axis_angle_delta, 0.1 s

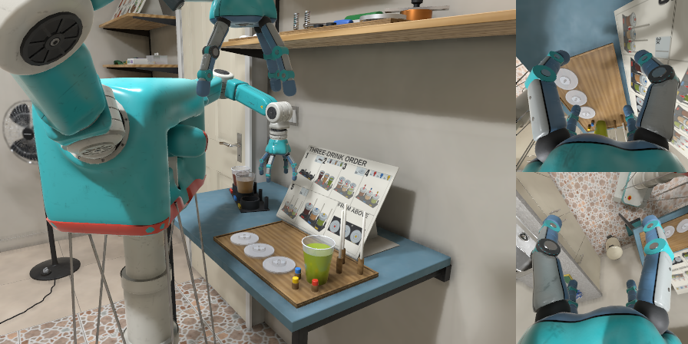R 301 -348 527, 0 0 -100, 54 84 0, 126, tips 0 -73 123, 72 0 123, 0 72 123, -72 0 123. L 311 432 196, -1 1 -100, 42 91 0, 111, tips 0 62 123, 62 0 123, 0 -62 123, -62 0 123. Base. Camera 374 -874 549, -10 96 -25, 99 10 0

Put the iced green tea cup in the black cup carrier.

right position: 0.0 0.0 0.0; ring: 0.0 0.0 0.0
left position: 2.3 -5.5 0.6; rotation: -0.96 0.26 -0.01 0.5; gripper: 11.1; thumb: 0.0 0.0 0.0; index: 0.0 0.0 0.0; middle: 0.0 0.0 0.0; ring: 0.0 0.0 0.0
base: 0.0 0.0 0.0
